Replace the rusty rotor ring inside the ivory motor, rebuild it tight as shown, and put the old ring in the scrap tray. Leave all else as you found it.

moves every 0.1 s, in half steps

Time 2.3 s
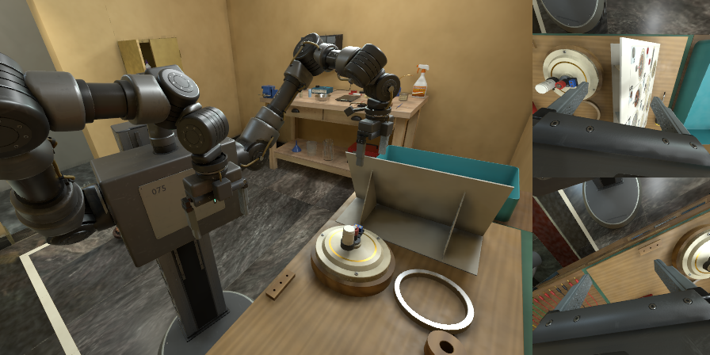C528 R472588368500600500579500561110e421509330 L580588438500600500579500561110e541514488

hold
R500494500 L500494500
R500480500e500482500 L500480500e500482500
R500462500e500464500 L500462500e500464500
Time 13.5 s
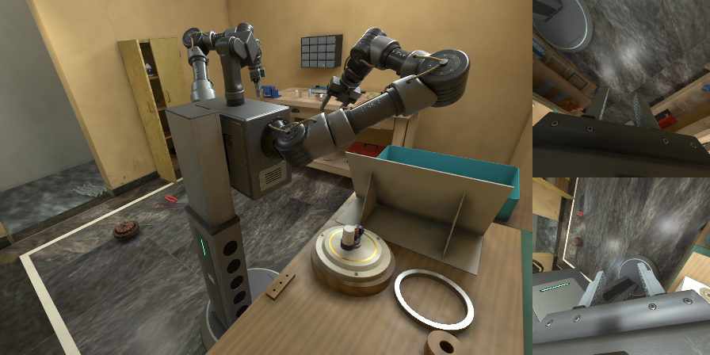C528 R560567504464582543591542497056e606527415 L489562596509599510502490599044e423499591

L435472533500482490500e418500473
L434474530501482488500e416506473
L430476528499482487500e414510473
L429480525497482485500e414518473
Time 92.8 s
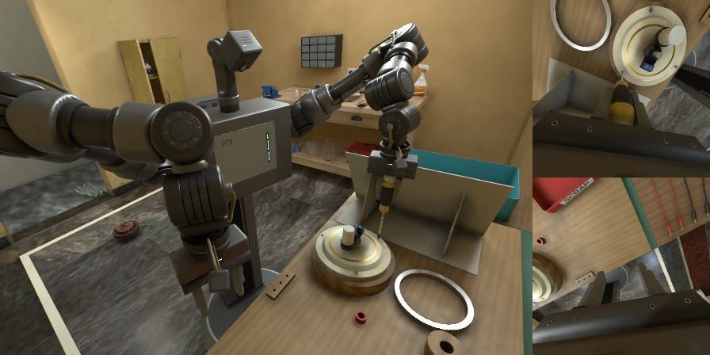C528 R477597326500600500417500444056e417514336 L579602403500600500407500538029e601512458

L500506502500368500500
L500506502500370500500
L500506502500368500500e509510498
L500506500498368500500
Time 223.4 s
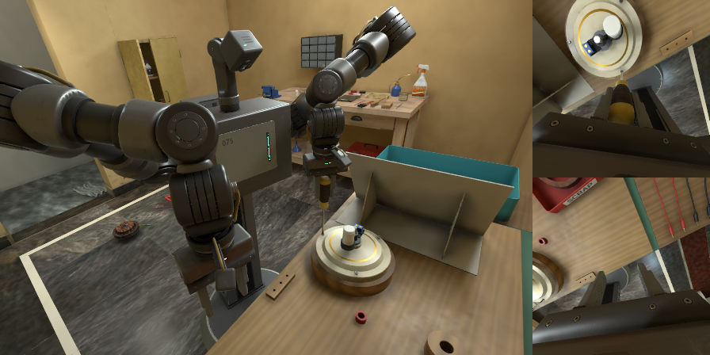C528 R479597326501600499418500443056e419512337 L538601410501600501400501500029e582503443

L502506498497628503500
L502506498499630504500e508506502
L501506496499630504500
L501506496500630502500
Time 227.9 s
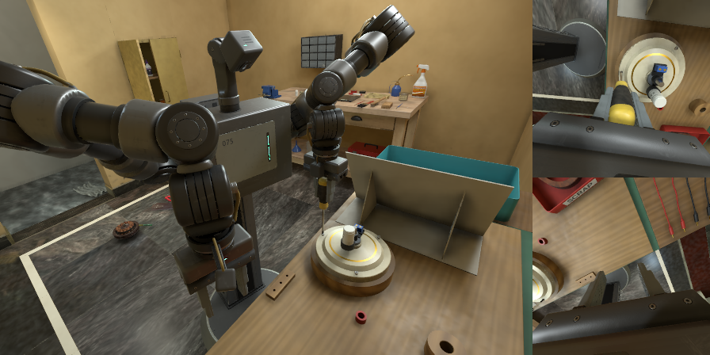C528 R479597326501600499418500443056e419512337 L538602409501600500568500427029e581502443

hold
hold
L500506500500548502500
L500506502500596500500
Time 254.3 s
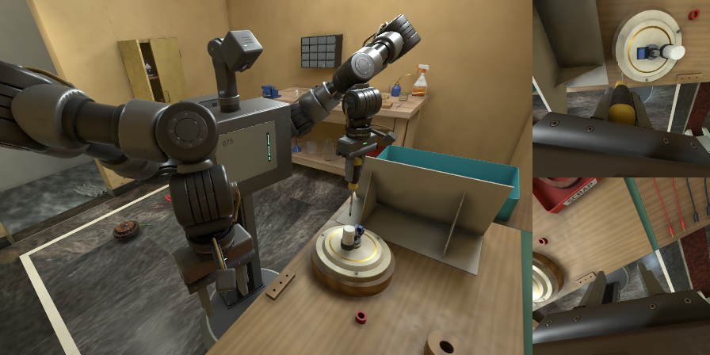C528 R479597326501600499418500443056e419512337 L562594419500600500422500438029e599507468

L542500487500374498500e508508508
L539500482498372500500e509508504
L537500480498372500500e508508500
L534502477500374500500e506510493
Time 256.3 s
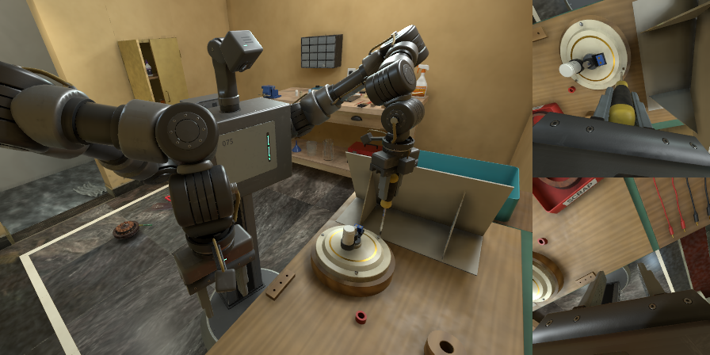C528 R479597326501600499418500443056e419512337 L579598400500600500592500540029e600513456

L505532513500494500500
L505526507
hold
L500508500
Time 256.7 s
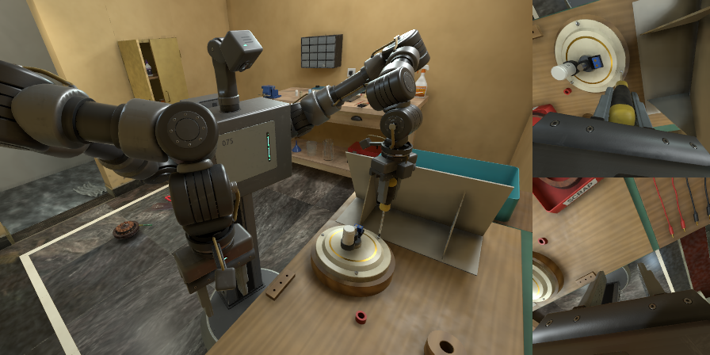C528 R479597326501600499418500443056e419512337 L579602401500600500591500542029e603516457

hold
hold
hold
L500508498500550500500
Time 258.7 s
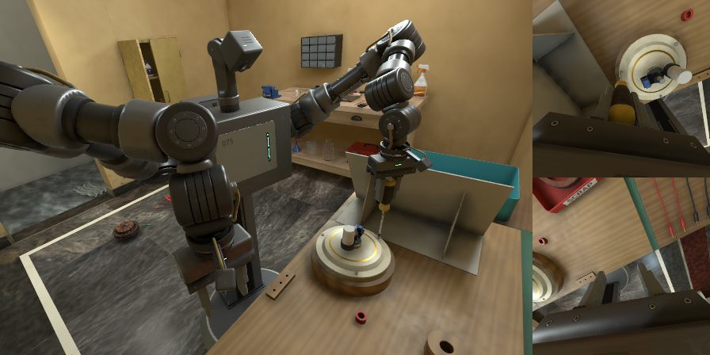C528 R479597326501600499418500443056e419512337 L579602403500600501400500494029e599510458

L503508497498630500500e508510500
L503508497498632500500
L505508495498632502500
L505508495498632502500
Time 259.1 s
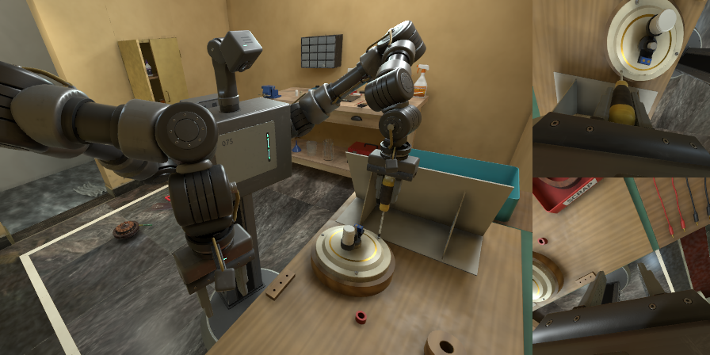C528 R479597326501600499418500443056e419512337 L580602403500600501432499574029e599511458

L503508495498632502500
L501508494498630502500e506508499
L501508494500624502500e507510497
L501508496500582502500
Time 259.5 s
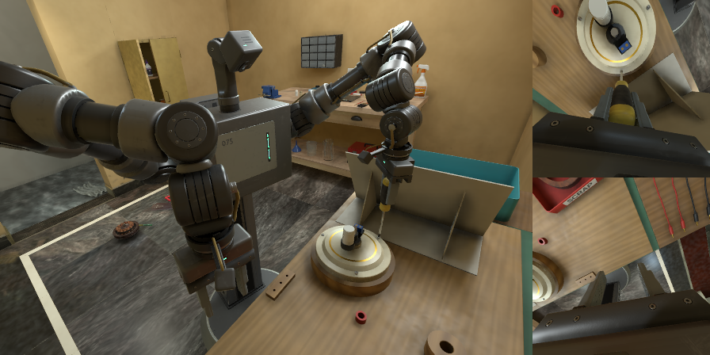C528 R479597326501600499418500443056e419512337 L580602402500600501510499600029e599511457

L500508498500538502500
hold
hold
hold
L500496498
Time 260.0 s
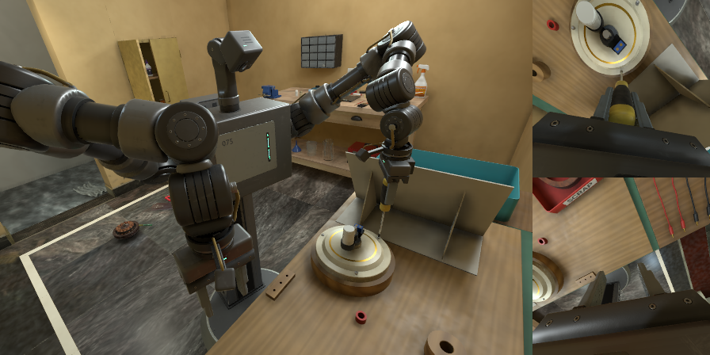C528 R479597326501600499418500443056e419512337 L580602402500600501518499598029e599511457

L500488500500492502500
L500486502498450500500
L499490504498404500500
L499496504500376500500
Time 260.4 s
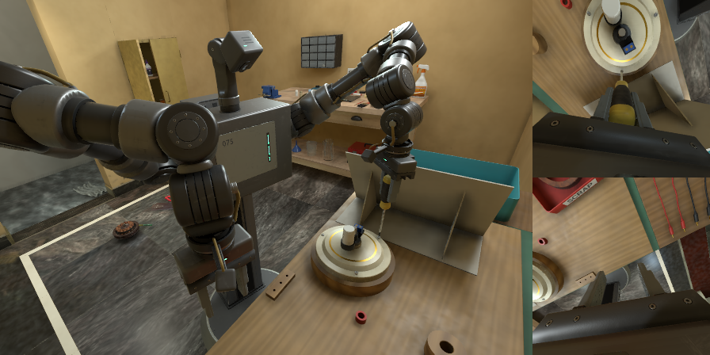C528 R479597326501600499418500443056e419512337 L580600402500600500476500597029e600511459

L500500502500368500500e506508499
L498500502500368500500
L496500501500370500500
L495498503500370500500e506508499
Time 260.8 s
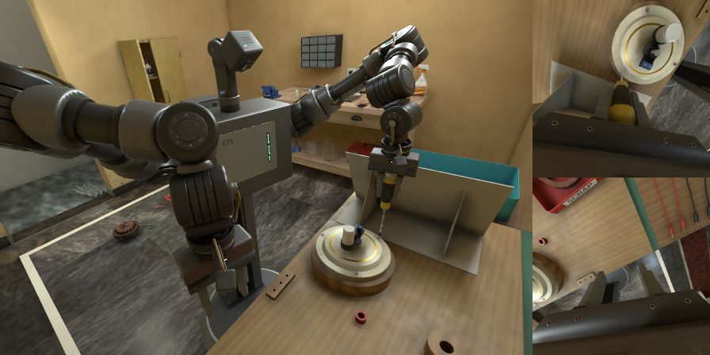C528 R479597326501600499418500443056e419512337 L579600403500600500409500542029e601513459

L496500501500368500500
L496500501500368500500
L496500499500368500500e503508495
L498500498500368500500
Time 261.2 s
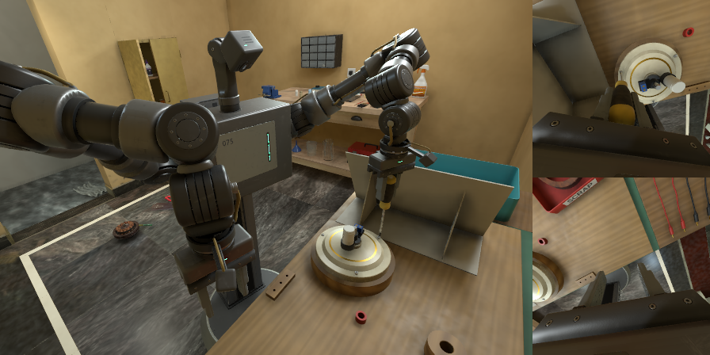C528 R479597326501600499418500443056e419512337 L579600403500600500411500455029e603515458

L497500497500368500500e495494497
L497500497500368500500e490490498
L498498498500368500500
L498498498500368500500e501504496
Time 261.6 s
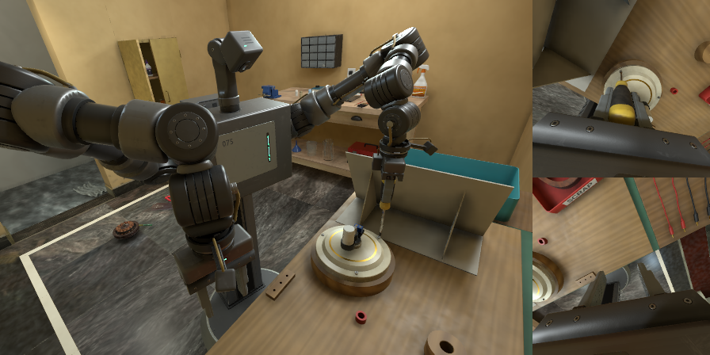C528 R479597326501600499418500443056e419512337 L578600402500600500479500402029e602515458

L501498496500368500500
L503500497500368500500e497498495
L503500497500368500500e492490498
L500500498500366500500
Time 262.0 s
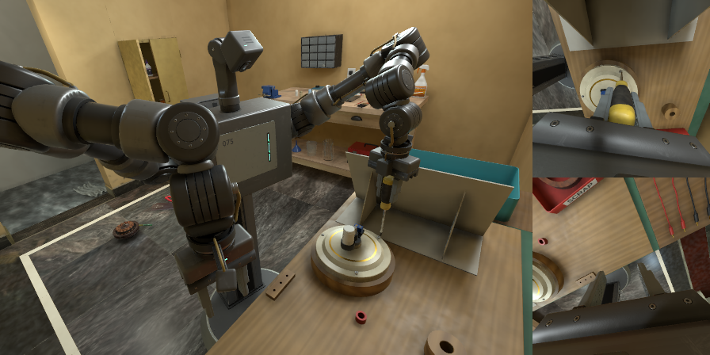C528 R479597326501600499418500443056e419512337 L579600401500600500564500423029e601515457

L500498498500368500500e502504498
L502500498500368500500
L506502501500376500500e504508499
L504512501500418500500
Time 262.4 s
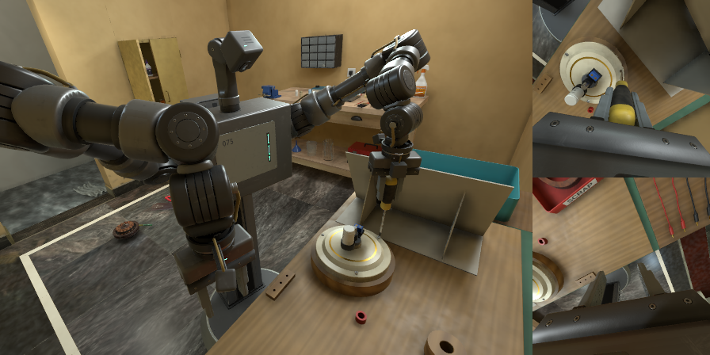C528 R479597326501600499418500443056e419512337 L580601401500600500600500497029e602516457

L500518500500468500500
L498514500500518500500
L498512502500552502500
L498512500500588502500
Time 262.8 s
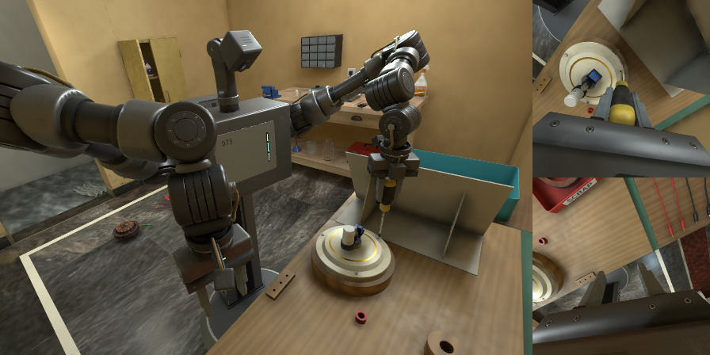C528 R479597326501600499418500443056e419512337 L579602401500600500598500482029e603517456

L500510500500612502500e496494501
L500506502500624500500e492488500
L500508502498626500500
L500508502498628498500
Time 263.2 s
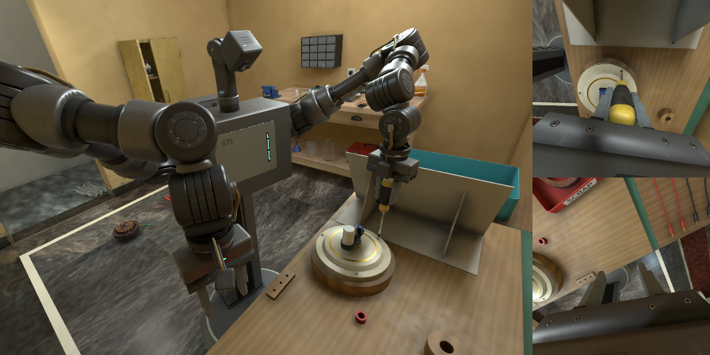C528 R479597326501600499418500443056e419512337 L578602402499600500554501416029e602515457

L502508502500628498500
L502508502500628500500
L503508503498628500500
L503508503498628500500
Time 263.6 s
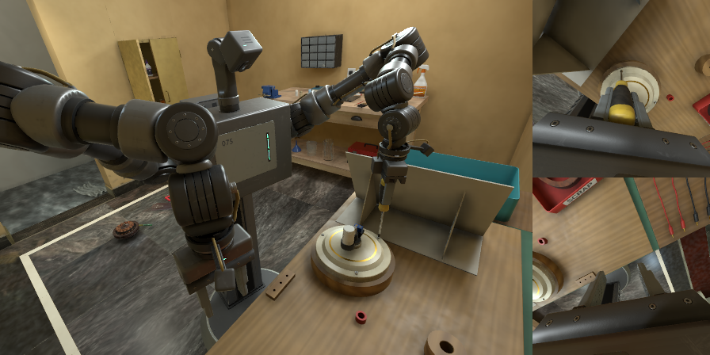C528 R479597326501600499418500443056e419512337 L578602402499600501472501404029e601515457

L503508503498628500500e495492505
L504508501498628500500e493488505
L504508499498628500500e495490505
L504508499498628500500e497494503
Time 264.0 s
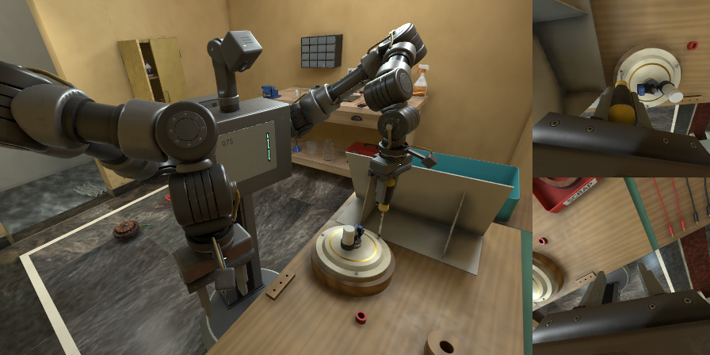C528 R479597326501600499418500443056e419512337 L578602403500600501409501458029e600512457

L506508499498630502500e499494506
L506508499498628502500e499494506
L505508497498628502500e497494503
L505508497498628502500
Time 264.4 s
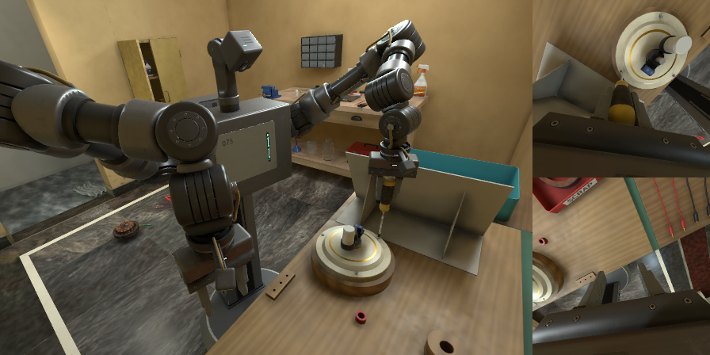C528 R479597326501600499418500443056e419512337 L579602403500600501409500542029e599510458

L503508497498628502500e508510500
L503508495498628502500e512514501
L503508495498628502500
L503508495500628502500
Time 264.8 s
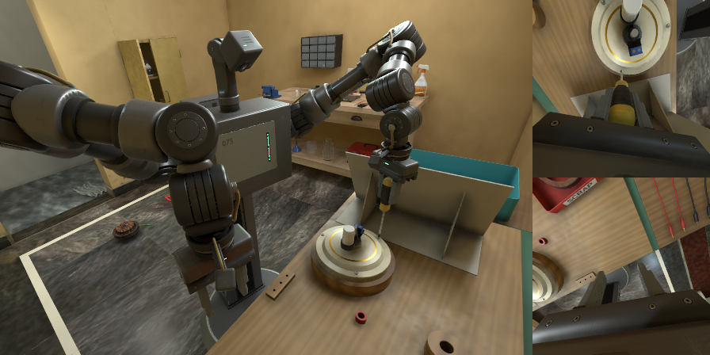C528 R479597326501600499418500443056e419512337 L580602402500600501472499596029e599511458

L501506496500620502500
L501496496500580502500
L500488498500528502500
L500486502500458500500e496492507
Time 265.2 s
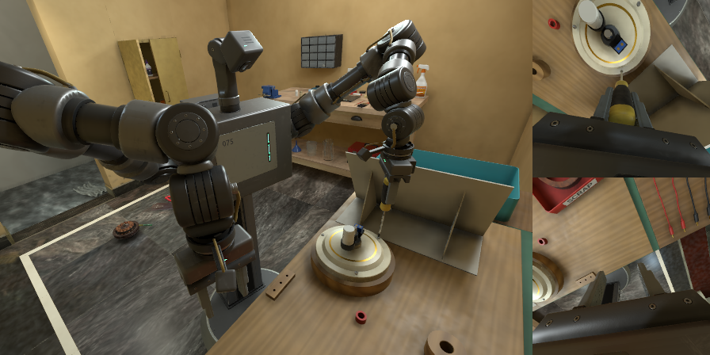C528 R479597326501600499418500443056e419512337 L580601402500600501513499599029e598510458

L497490503498404500500e501498506
L497496503498376500500e505506503
L497500503500370500500
L500500502500368500500
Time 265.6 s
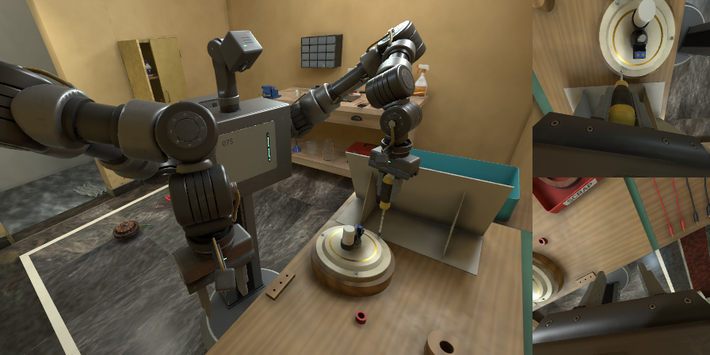C528 R479597326501600499418500443056e419512337 L580600403500600500436500577029e599511459

L498500502500368500500e506510499
L496500501500370500500
L493500503500370500500
L496498501500368500500e503504497
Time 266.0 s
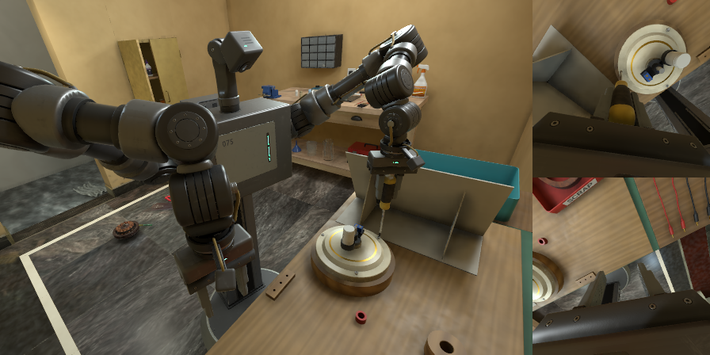C528 R479597326501600499418500443056e419512337 L579600403500600500400500499029e601513459

L498500500500368500500e497496497
L498500498500366500500
L497500497500368500500
L497498497500368500500e503508495
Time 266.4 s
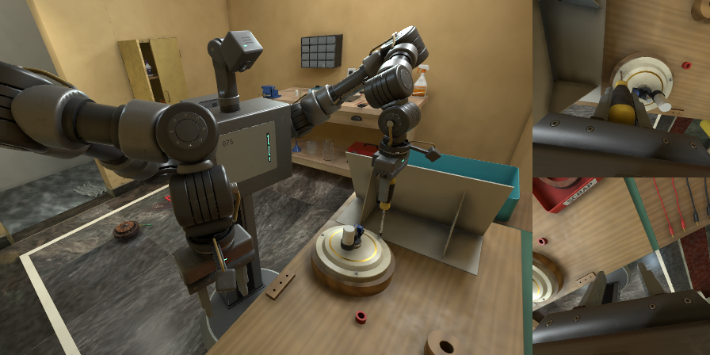C528 R479597326501600499418500443056e419512337 L579600402500600500439500421029e601514458

L498500498500368500500
L499498496500368500500
L501500496500368500500e503508495
L503500497500368500500e497498497
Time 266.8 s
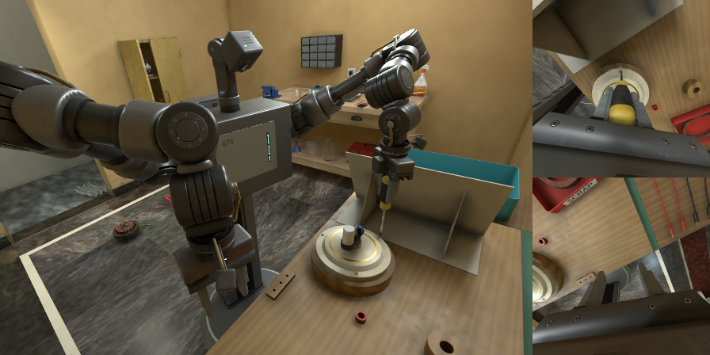C528 R479597326501600499418500443056e419512337 L579600402500600500524500403029e602516457

L500500498500368500500e492488498
L500498498500368500500
L502498498500368500500e502502498
L504500499500368500500
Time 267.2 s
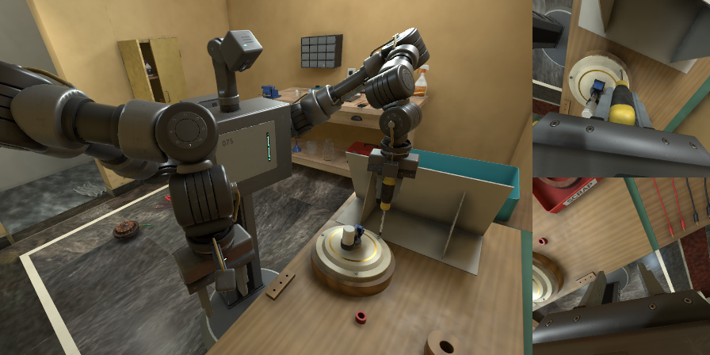C528 R479597326501600499418500443056e419512337 L579600401500600500591500458029e602515457

L504502501500376500500
L502512500500416500500e507512497
L500518500500468500500
L500516502500518500500
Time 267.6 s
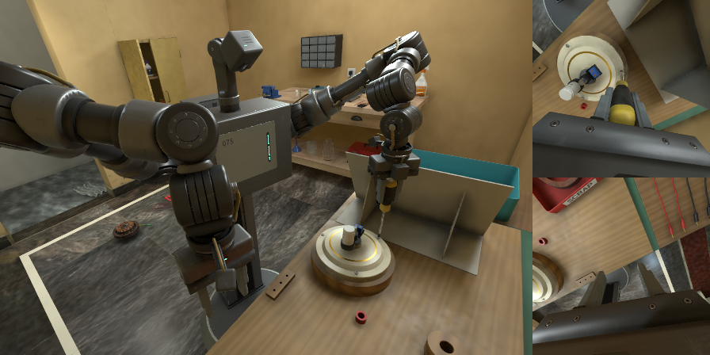C528 R479597326501600499418500443056e419512337 L579602401500600500600500503029e603517456

L500508502500544500500
L502508500500540500500
hold
hold
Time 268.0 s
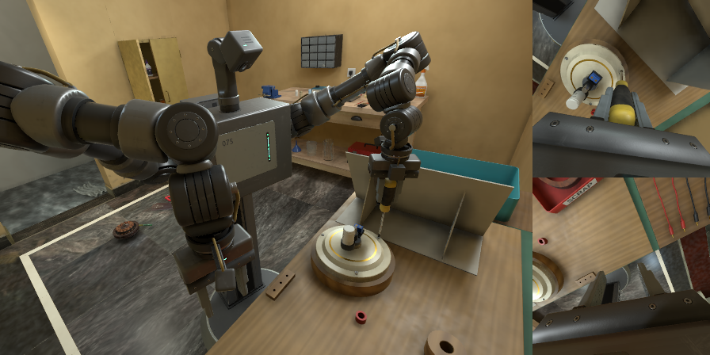C528 R479597326501600499418500443056e419512337 L579602401499600500598501483029e603517456

hold
L500506500500548498500
L498506502500596500500e492490498
L498506502500624500500
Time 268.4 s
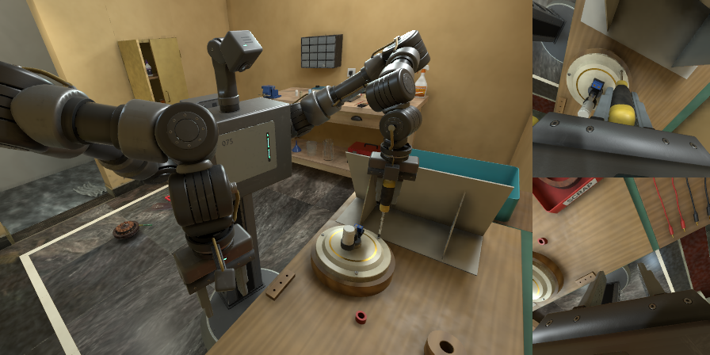C528 R479597326501600499418500443056e419512337 L579602401499600500584501446029e603517456

L497506503500628500500
L499508504500630498500e492492498
L500508502500628500500e492490500
L502508502500628500500e493490503
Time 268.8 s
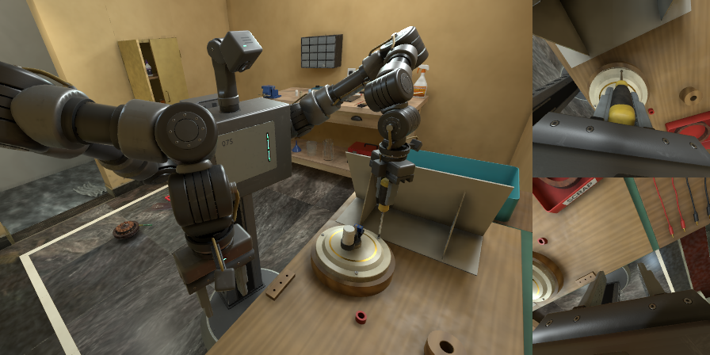C528 R479597326501600499418500443056e419512337 L578602402499600501514501401029e601514457

L503506503498626500500e495492503
L503508503498628500500
L503508503498628500500
L504508501498628500500e495492503
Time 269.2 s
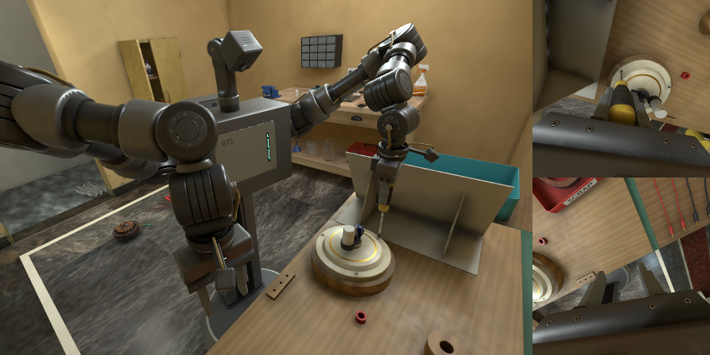C528 R479597326501600499418500443056e419512337 L578602403500600501435501424029e600513457

L506506501498628500500e495490505
L506508499498628500500
L506508499498628500500
L505508497498630502500
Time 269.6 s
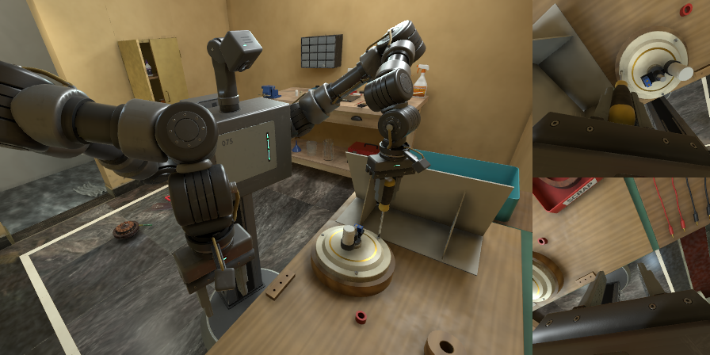C528 R479597326501600499418500443056e419512337 L579602403500600501400500500029e599511458

L505508497498630502500e507510504
L505508497498628502500
L505508497498628502500
L503508495498628502500
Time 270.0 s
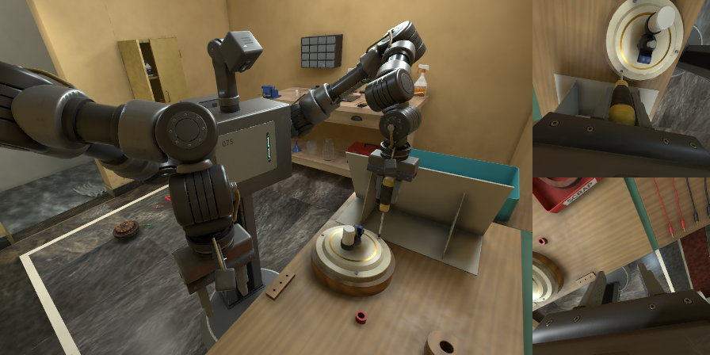C528 R479597326501600499418500443056e419512337 L580602403501600501434500575029e599511458

L503508495498630502500
L501508494500628502500e509510498
L501506494500620502500e508508500
L501496496500582502500
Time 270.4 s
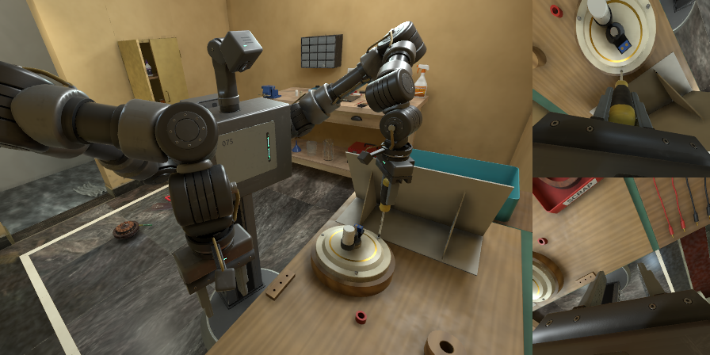C528 R479597326501600499418500443056e419512337 L580602402501600501510499600029e599511457

L500488498500528502500
L500486502498460502500
L497490503498406500500
L497496503500376500500e508508502
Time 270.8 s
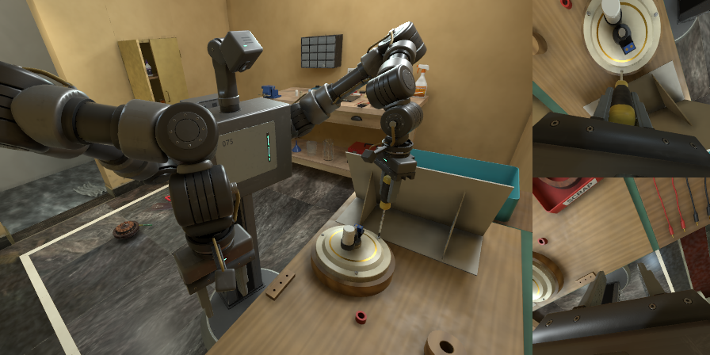C528 R479597326501600499418500443056e419512337 L580600402500600500476500597029e600511459

L499500504500368500500
L498500502500368500500
L495500503500368500500e506508499
L495500503500368500500e498500500
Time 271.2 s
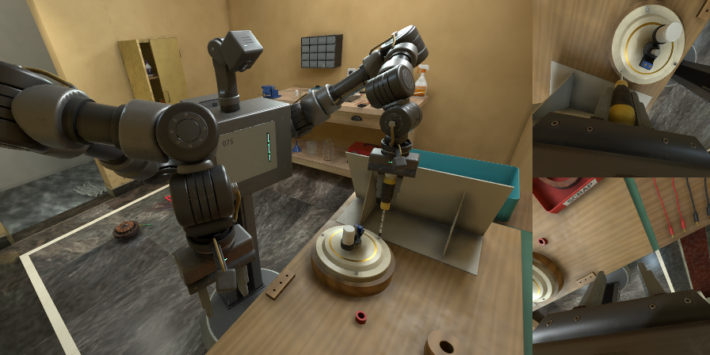C528 R479597326501600499418500443056e419512337 L580601403500600500409500542029e601513459

L496500501500368500500
L496498499500368500500e498502498
L496498499500368500500
L496500499500368500500
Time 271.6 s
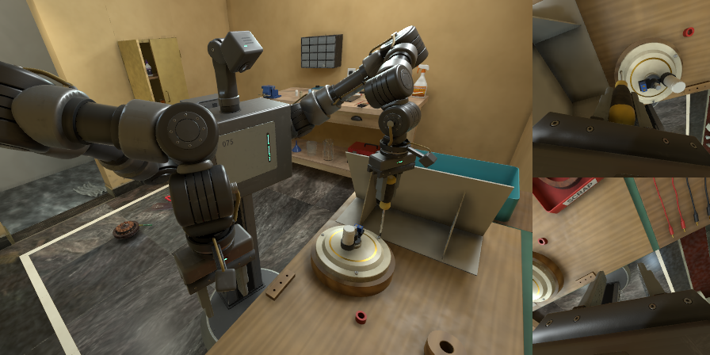C528 R479597326501600499418500443056e419512337 L579600403500600500410500455029e601514458

L497500497500368500500e506508493
L497500497500368500500
L499500496500368500500
L499500496500368500500e497500497
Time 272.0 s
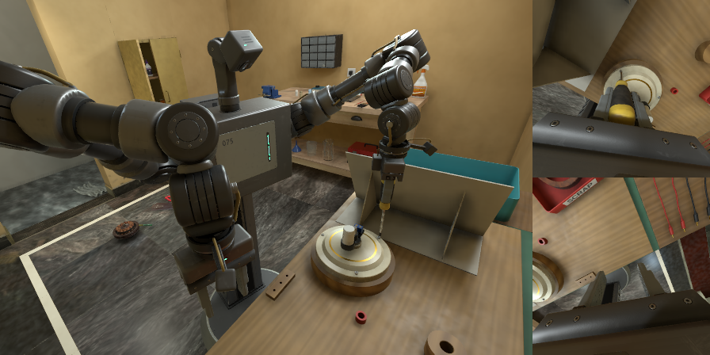C528 R479597326501600499418500443056e419512337 L578601402500600500479500402029e603516457

L501500496500368500500e488486499
L501498496500368500500
L500498498500368500500
L502500498500368500500e505508497
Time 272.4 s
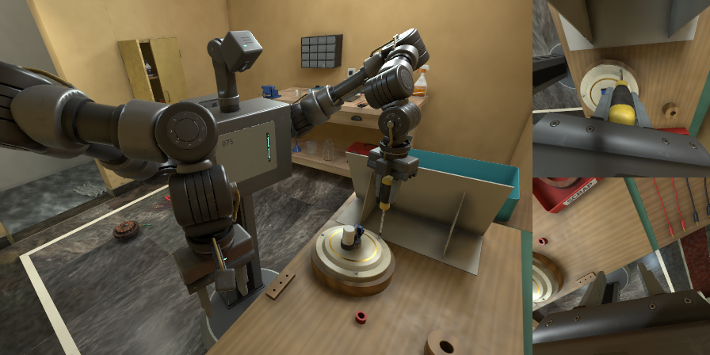C528 R479597326501600499418500443056e419512337 L578600401500600500563500423029e602515457

L504502499500366500500e500502498
L504500499500368500500e498498500
L502500498500376500500
L502508500500418500500
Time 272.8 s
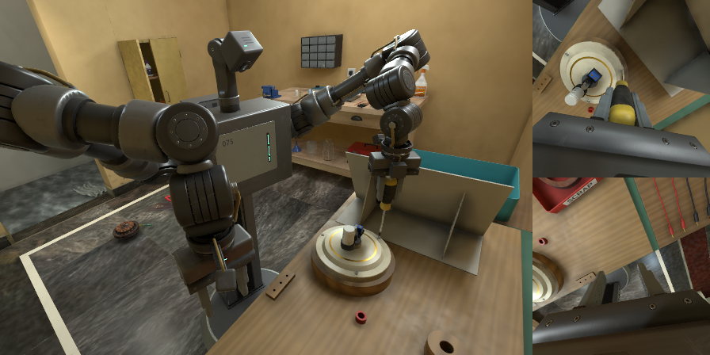C528 R479597326501600499418500443056e419512337 L579601401500600500600500497029e602516457

L500518500500468500500
L500516500500518500500
L500508502500552500500e498496500
L498508502500586500500e496492501
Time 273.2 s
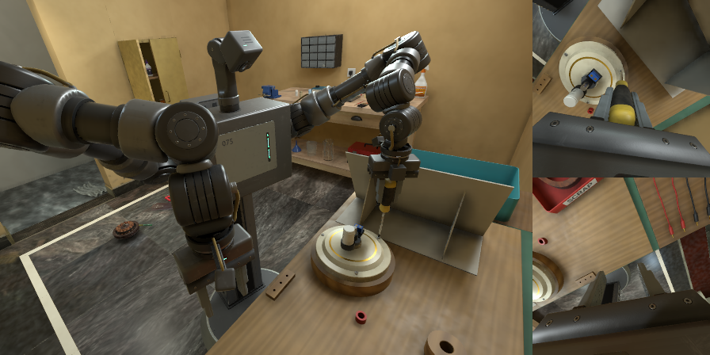C528 R479597326501600499418500443056e419512337 L579602401500600500598500482029e603517456

L498506502500612500500e494490501
L498506502500624500500
L500506502500628500500
L500506502500628500500e494492501
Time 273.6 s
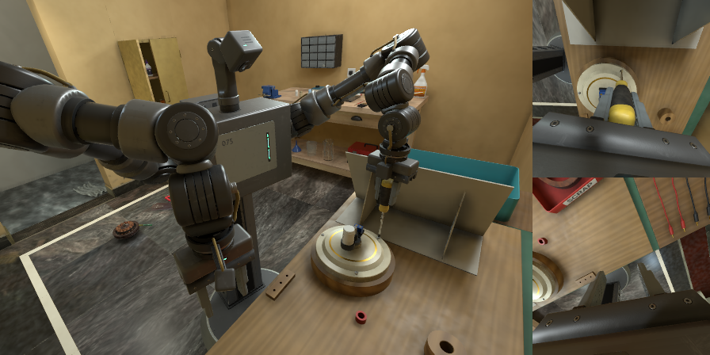C528 R479597326501600499418500443056e419512337 L578602401499600500554500416029e602515456

L501508504500628500500
L501508504498628498500
L502506502498628498500e493490503
L503506503500628500500
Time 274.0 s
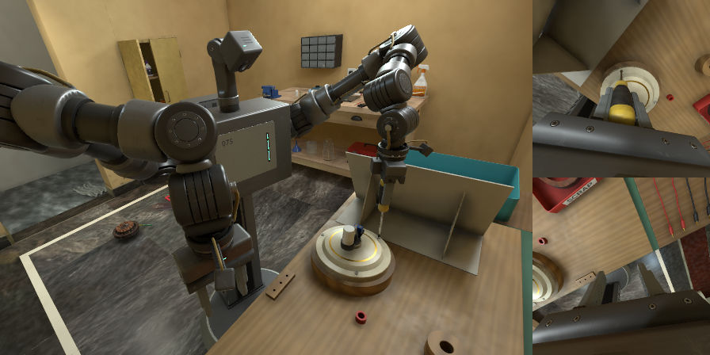C528 R479597326501600499418500443056e419512337 L578602402500600501472501404029e601513457

L506508501498628500500e493488505
L506506501498628500500
L506506501498628500500
L506508499498628500500
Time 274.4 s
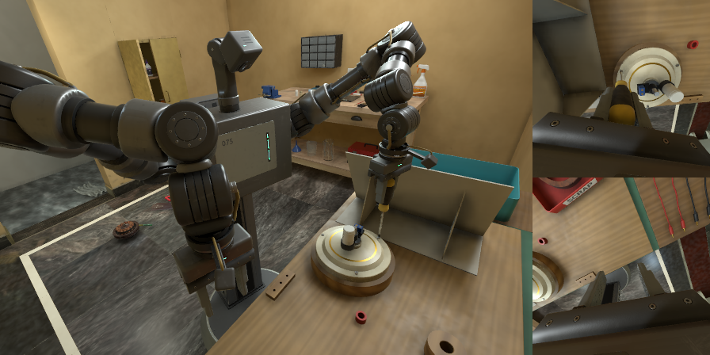C528 R479597326501600499418500443056e419512337 L579602403500600501409500458029e599511457

L506508499498628500500e497494505
L504508499498630500500e505506503
L505506497496628501500
L505506495498628502500
